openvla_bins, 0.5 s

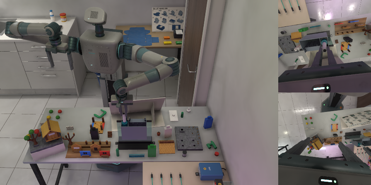R -498 -169 1658, 2 77 63, 96 15 -22, 128. L -98 135 1640, 3 64 77, -100 2 2, 19. Base. Camera 1491, -2 -77 -63

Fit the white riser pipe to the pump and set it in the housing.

128 128 128 128 128 128 255 129 159 154 128 128 128 1 128 128 128
